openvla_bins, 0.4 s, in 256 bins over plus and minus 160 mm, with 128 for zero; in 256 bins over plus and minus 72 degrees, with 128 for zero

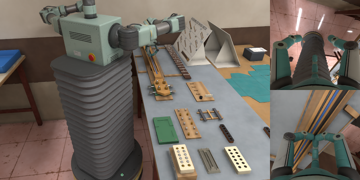R 120 -257 1550, 8 86 51, -99 11 -4, 2, tips 0 -11 133, 6 5 132, -5 5 133. L -344 -414 1606, 3 84 54, 67 -42 61, 80, tips 0 48 147, 42 -24 146, -41 -24 146. Base. Camera 709, -2 -84 -55

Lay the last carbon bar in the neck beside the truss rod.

124 130 139 128 128 128 0 128 128 128 128 128 128 128 128 128 128 128 128 128 128 128 144 128 128 128 128 128 128 128 128 128 128 128 128
